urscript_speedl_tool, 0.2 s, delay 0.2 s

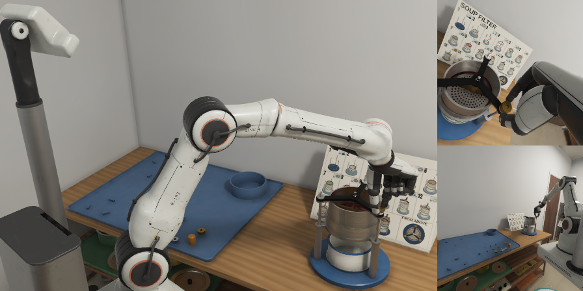R 428 758 1181, 0 100 1, 70 0 71, 16, tips 21 39 176, 22 89 178, 9 64 99, -14 59 89, -31 58 80. Base. Camera 1036, -2 42 91, 100 4 0

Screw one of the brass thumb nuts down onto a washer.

speedl(in_tool([0.000, 0.000, 0.000, 0.00, 0.00, 0.00]), a=5)
rq_move(247)
set_thumb([-0.035, 0.033, -0.002])
set_index([0.034, -0.028, -0.002])
set_middle([0.000, 0.000, 0.000])
set_ring([0.000, 0.000, 0.000])
set_little([0.000, 0.000, 0.000])
set_base([0.000, 0.000, 0.00])
